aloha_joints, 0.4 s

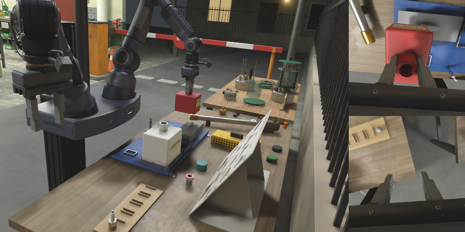R joints 38 12 -3 82 -15 73 -28, 352 -539 336, 0 0 -100, -17 -99 0, 48. L joints 8 11 -7 119 -26 47 3, 355 317 224, 0 1 -100, 1 -100 -1, 34. Torso joints 580. Base. Camera 849 -965 592, -38 86 -35, 90 43 7
[0.143, 0.197, -0.115, 2.079, -0.449, 0.828, 0.059, 0.31, 0.658, 0.203, -0.054, 1.430, -0.261, 1.282, -0.492, 0.43, 0.580, 0.000, 0.000, 0.000]

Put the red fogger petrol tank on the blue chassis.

[-0.082, 0.348, 0.037, 2.071, -0.501, 0.835, 0.493, 0.23, 0.659, 0.203, -0.055, 1.432, -0.260, 1.281, -0.493, 0.43, 0.581, 0.000, 0.000, 0.000]
